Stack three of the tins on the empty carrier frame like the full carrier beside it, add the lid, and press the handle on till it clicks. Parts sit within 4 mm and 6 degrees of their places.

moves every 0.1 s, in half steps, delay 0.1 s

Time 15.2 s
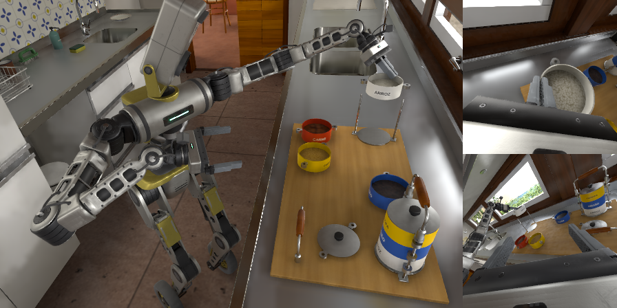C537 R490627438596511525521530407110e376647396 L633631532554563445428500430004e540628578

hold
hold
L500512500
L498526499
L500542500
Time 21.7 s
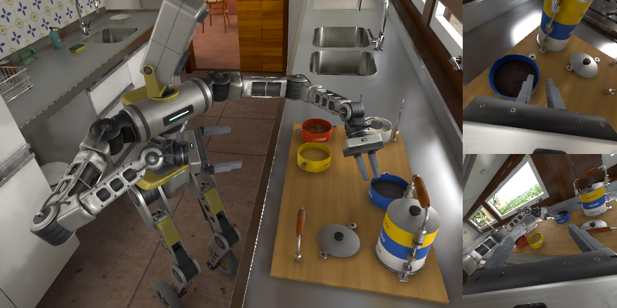C537 R490627438596511525521530407110e376647396 L590673441514563424402500481026e549645546

L505528477
L503522483
L501512491
hold
hold
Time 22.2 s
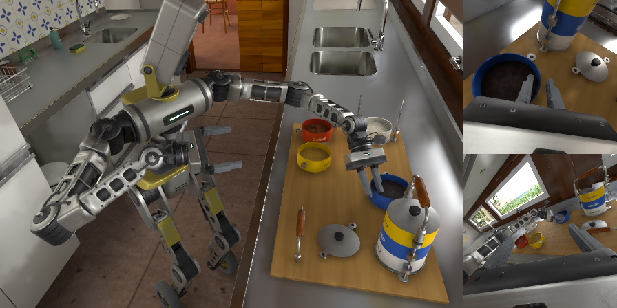C537 R490627438596511525521530407110e376647396 L591679436515563424402500481026e549647542

L500498500500500500474
hold
hold
hold
hold
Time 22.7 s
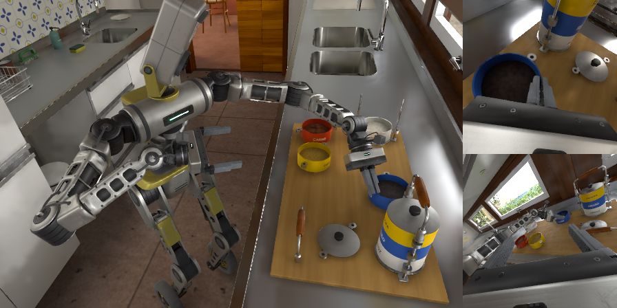C537 R490627438596511525521530407110e376647396 L591679436514563424402500481004e549647542

hold
L500488500
L502472501
L506446506498496499500
L509426512498488499500
L514418523499478497500
L517422529501470498500e503458525
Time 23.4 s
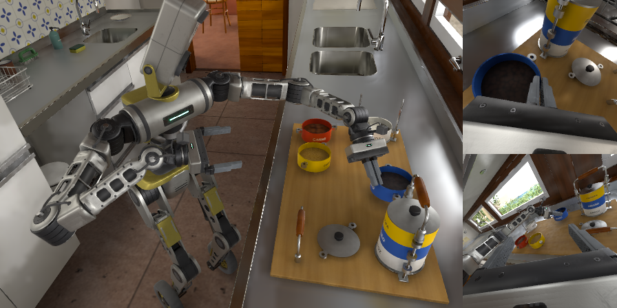C537 R490627438596511525521530407110e376647396 L592667438519563425403500475004e550641544

L519430537500466500500
L521434543500464500500
L524438550500464500500
L526440553498464499500
L526446558498464499500
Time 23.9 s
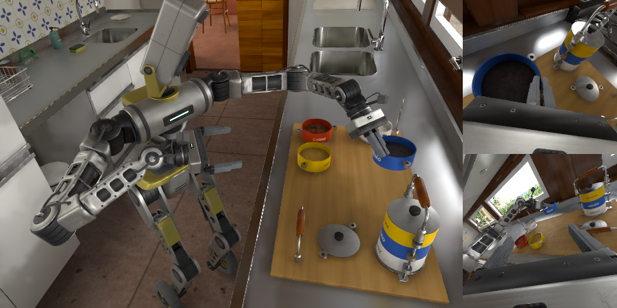C537 R490627438596511525521530407110e376647396 L598649450542563435416500445004e550633551

L525452562500464500500
L528456566501466498500
L528460569501466498500
L529466572500464500500
L531470573500464500500
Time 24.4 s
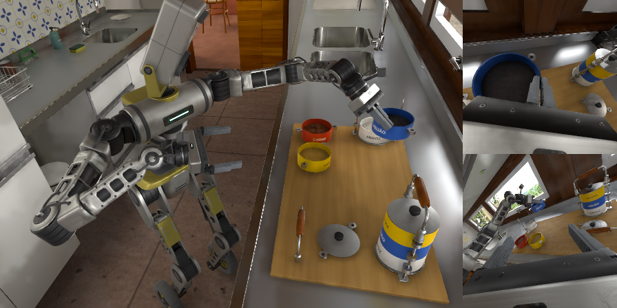C537 R490627438596511525521530407110e376647396 L606637467561563452439500421004e549629557

L531474575501464498500
L530478577501464498500
L530482577500464500500
L532486578502464501500
L532490578502464501500
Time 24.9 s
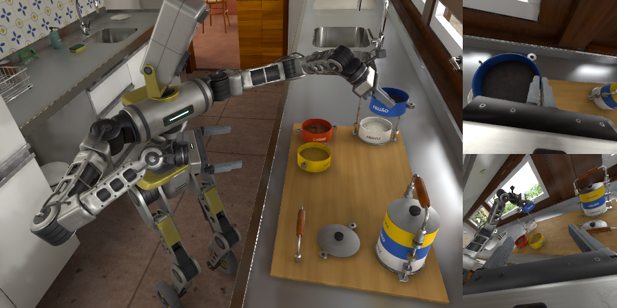C537 R490627438596511525521530407110e376647396 L614631488573563475469499405004e547628561

L532494578501466498500
L531498575501470498500e494492517
L530504570500476500500
L523504554500486500500
L515504533
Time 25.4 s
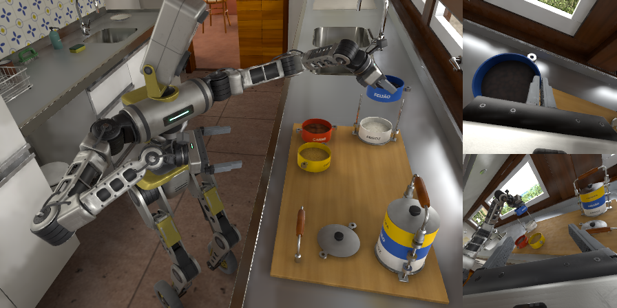C537 R490627438596511525521530407110e376647396 L623631508577563496496499400004e546627566

L505500515
L501498503503500499500
hold
hold
L500512500
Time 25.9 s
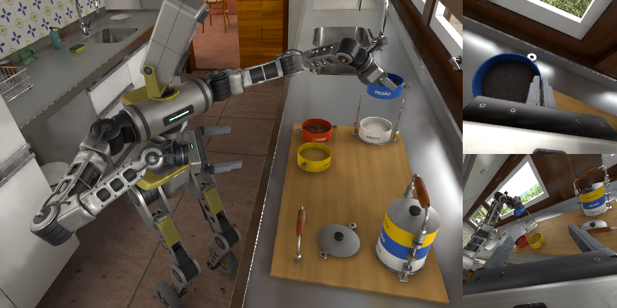C537 R490627438596511525521530407110e376647396 L624631511577563497497500400004e546627567

L499526502
L499542502502498501500
L500548500
L500544500
L499536502502500501500
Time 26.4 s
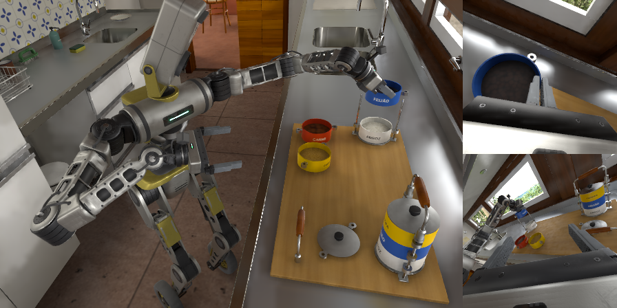C537 R490627438596511525521530407110e376647396 L624641511577564498498500400004e545630569

L499540502
L500550500
L500564500
L498574499
L497566501
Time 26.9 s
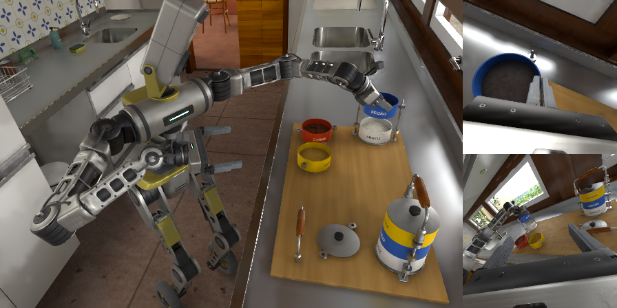C537 R490627438596511525521530407110e376647396 L624655511577564498497500400004e544633572

L499550502
L500532500
L500522500
L498510499
hold
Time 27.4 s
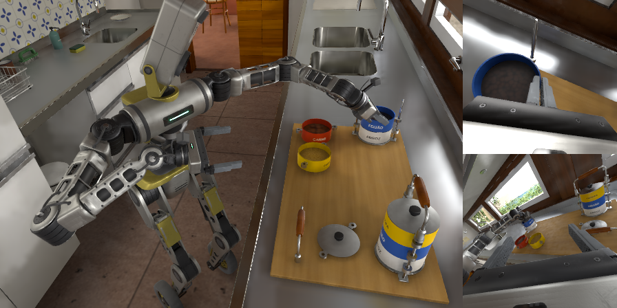C537 R490627438596511525521530407110e376647396 L624666511577564498498500400004e543635573

L499502502
hold
L502504501499500502514
hold
L500502500
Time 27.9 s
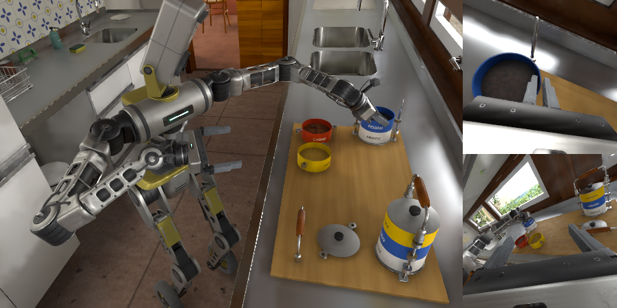C537 R490627438596511525521530407110e376647396 L624666511577564498498500400018e543635573

hold
hold
hold
hold
L493490500
L483478501
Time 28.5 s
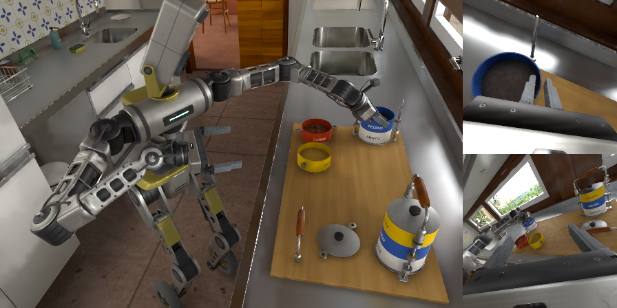C537 R490627438596511525521530407110e376647396 L624666511577564498497500400018e543635573

L468462502500502500500
L456450504502506501500
L447444506502516501500
L445446506502528501500
L444452508502534501500
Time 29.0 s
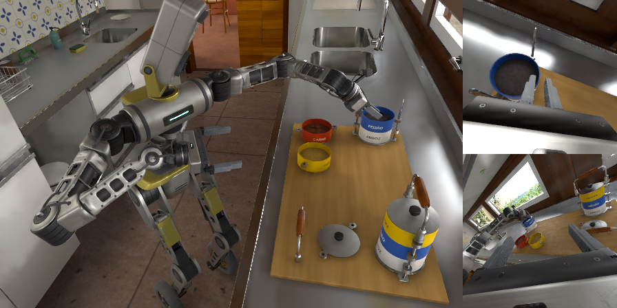C537 R490627438596510525521530407110e376647396 L613654512576564492489501401018e539632581

L444460508502536501500
L442466507503538502500
L441468509502538504508
L438474509501538503500
L435478507501538503500e460504543
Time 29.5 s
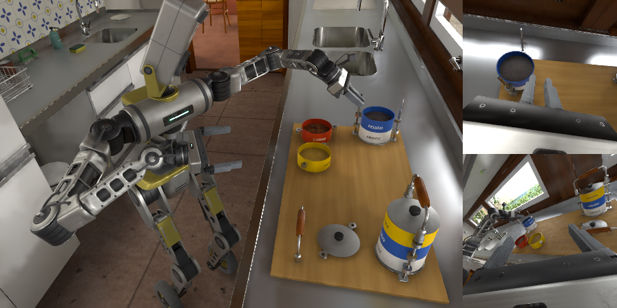C537 R490627438596510525521530407110e376647396 L597644514568566468456502410026e528630594

L431486505503538502500
L431492502502538501500
L430500500501536503500
L429508497502536504500
L431516491502538504500
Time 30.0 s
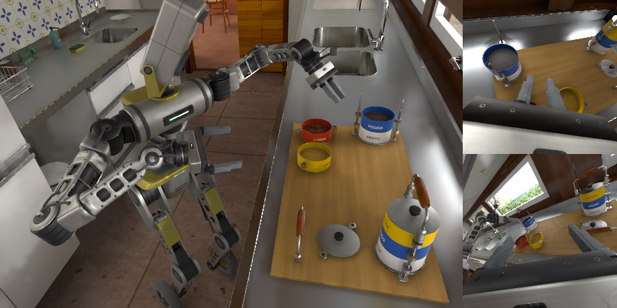C537 R490627438596510525521530407110e376647396 L577642515550568446425503433026e517631603

L433522487501538503500
L435528484502538501500e476510513
L437532480502538501500e481512507
L442536476502536504500e492510505
L445538476502536504500
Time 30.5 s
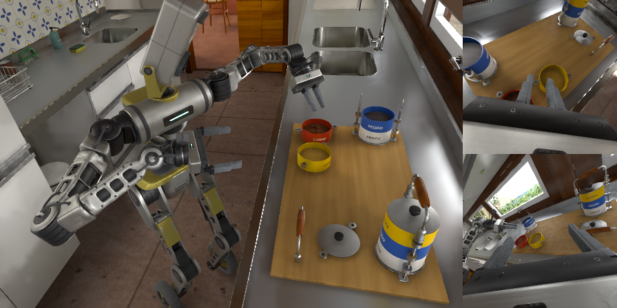C537 R490627438596511525521530407110e376647396 L561648510530569434408502460026e511633606

L446542474502538504500
L449544472501538503500
L453548469502534501500
L456546469502526501500
L466538475502516501500
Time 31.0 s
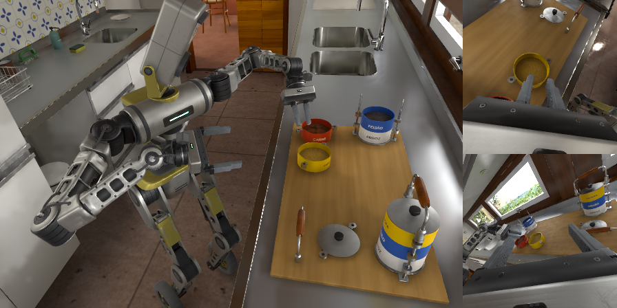C537 R490627438596511525521530407110e376647395 L547660503506571430400500492026e513633605

L477526484500508500500
L489512491
L497504498
hold
hold
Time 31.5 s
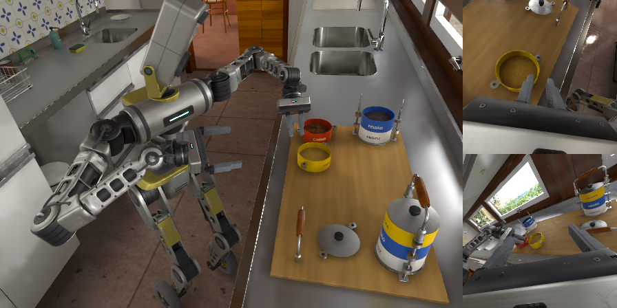C537 R490627438596511525521530407110e376648395 L543665500502571429400500497026e514633605

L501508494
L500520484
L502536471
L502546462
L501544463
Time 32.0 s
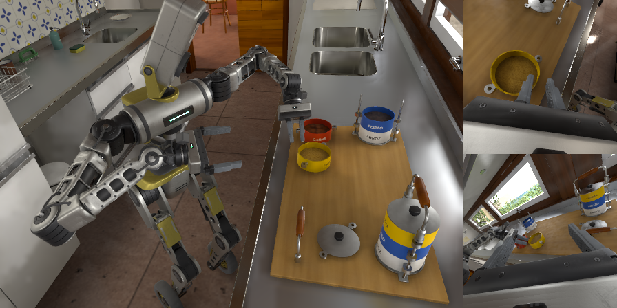C537 R490627438596511525521530407110e376648395 L543672494502571429400500497026e519632601

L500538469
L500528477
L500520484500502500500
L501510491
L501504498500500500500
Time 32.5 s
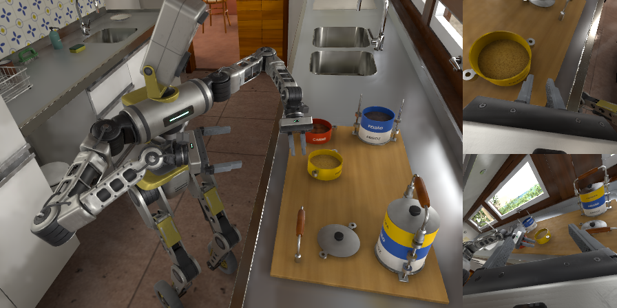C537 R490627438596511525521530407110e376648395 L543679488501571429400500498026e525632597

hold
hold
L499492506
L499482513
L499468525
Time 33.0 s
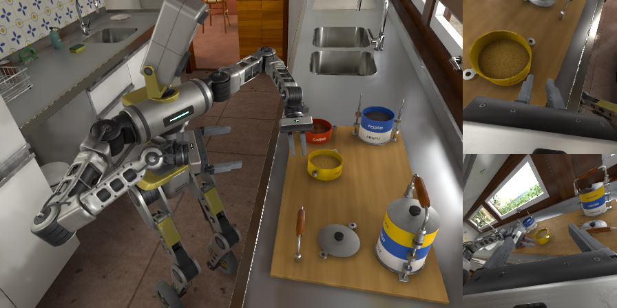C537 R490627438596511525521530407110e376648395 L543677490501571429400500498026e524632598

Re499500502 L501458533e466506526
L500454538
L499456537
L498466529
L499476518
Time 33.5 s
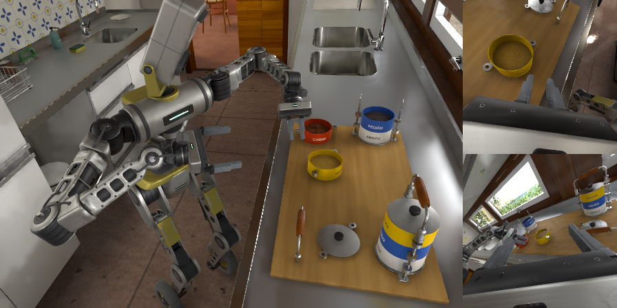C537 R490627438596510525521530407110e376648396 L543666499502571429400500498026e515633604

L500490507
hold
hold
hold
L505504489
L510510476
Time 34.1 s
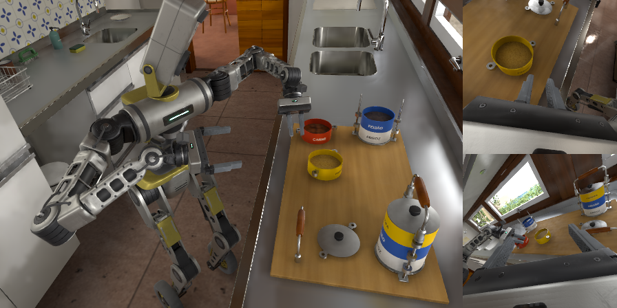C537 R490627438596511525521530407110e376648396 L543665499502571429400500498026e515633604

L520520456
L527526439
L528530431
L524532433
L515536448
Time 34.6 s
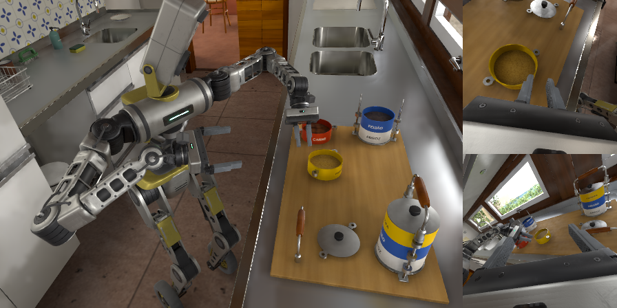C537 R490627438596511525521530407110e376648396 L549671485501571430400500498026e530632592

L506536464
L503528476
L500520484
L500512493
hold
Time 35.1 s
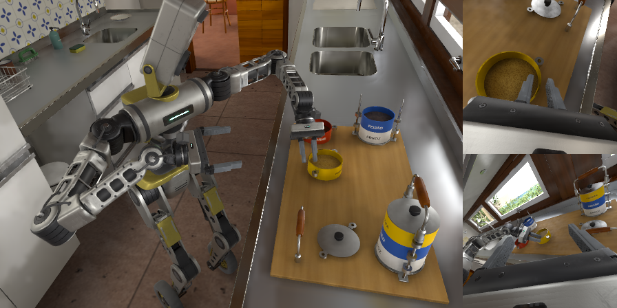C537 R490627438596511525521530407110e376648396 L550679477501571429400500498026e535632586

L500500500
hold
L500498500500500500474
hold
hold
hold
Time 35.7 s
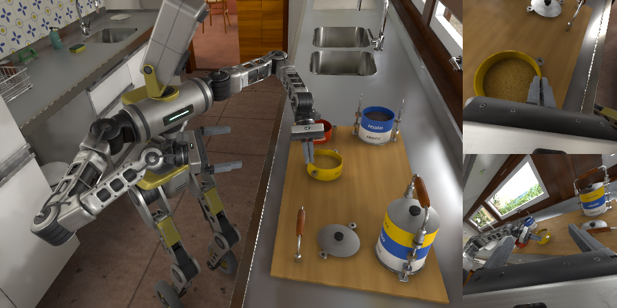C537 R490627438596511525521530407110e376648396 L550679477501571430400500498004e535632586

hold
hold
L500488500
L503470499500498500500
L508444498498492499500
L515426498498486499500
